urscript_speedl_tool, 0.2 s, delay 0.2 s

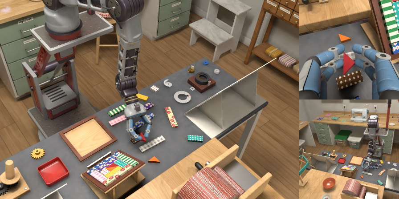R 18 1128 875, 31 63 -71, -92 1 -39, 13, tips 18 -15 145, 18 14 145, -18 20 147, -18 -20 147. Base. Camera 1200, 3 72 70, 100 -5 0

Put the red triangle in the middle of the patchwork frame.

speedl(in_tool([-0.023, 0.111, -0.038, -0.57, 0.01, 0.48]), a=5)
rq_move(229)
set_thumb([0.000, 0.000, 0.000])
set_index([0.000, 0.000, 0.000])
set_middle([0.000, 0.000, 0.000])
set_ring([0.000, 0.000, 0.000])
set_base([0.000, 0.000, 0.00])
